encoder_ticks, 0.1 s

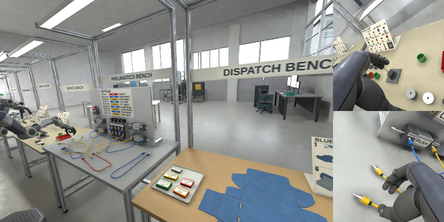R joints -20 42 -17 53 -20 -70 69, 634 -3 916, 9 11 -99, 88 -47 3, 27, tips 15 26 124, 23 68 125, 6 68 125, -10 40 66, -22 39 60. L joints 53 34 -16 123 7 -106 7, 410 452 1153, 16 13 -98, -77 -60 -21, 96, tips 15 12 123, 24 -106 124, 6 -106 125, -10 -40 66, -21 -39 60. Torso joints 692. Base. Camera -43 -1728 1416, 83 53 -19, 53 -85 -6
1824,2531,1854,2646,1817,1253,2831,27,15,26,124,23,68,125,6,68,125,-10,40,66,-22,39,60,2646,2439,1870,3444,2131,839,2133,96,15,12,123,24,-106,124,6,-106,125,-10,-40,66,-21,-39,60,692,0,0,2048

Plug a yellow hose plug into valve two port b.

1796,2563,1850,2530,1803,1320,2887,27,15,26,124,23,68,125,6,67,125,-10,41,66,-21,39,59,2646,2439,1870,3444,2131,839,2133,96,15,12,123,24,-106,124,6,-106,125,-10,-39,66,-21,-39,60,692,0,0,2048
